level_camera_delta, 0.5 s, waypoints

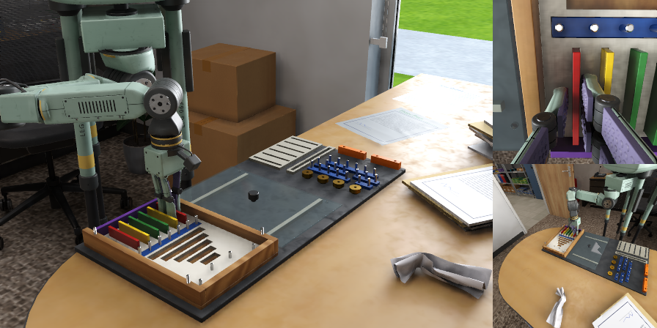R -169 616 1127, 0 100 0, -64 0 -77, 12. Base. Camera 668, -1 42 91, 100 1 0

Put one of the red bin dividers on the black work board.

R500500500500500500488 B500500500
